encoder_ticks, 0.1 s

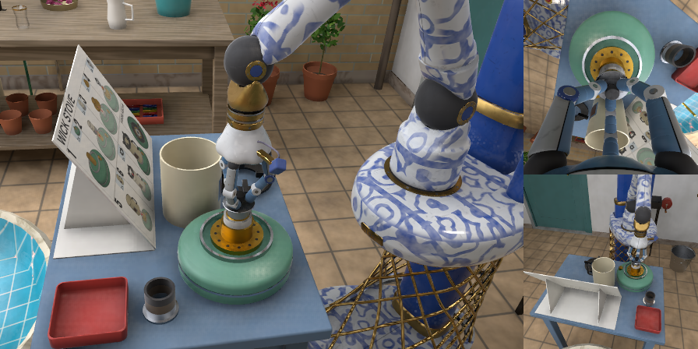R joints 4 19 -10 113 4 48 11, 459 -85 888, 0 0 -100, 89 -45 0, 19, tips 0 -15 147, 16 9 147, -17 9 146. Torso joints 464. Base. Camera 849 486 1424, -49 -65 -58, -83 56 7
2089,2267,1935,3338,2098,2592,2173,19,0,-15,147,16,9,147,-17,9,146,464,0,0,2048

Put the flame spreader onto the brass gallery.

2089,2265,1935,3337,2098,2594,2173,22,0,-17,147,18,10,147,-18,10,146,464,0,0,2048
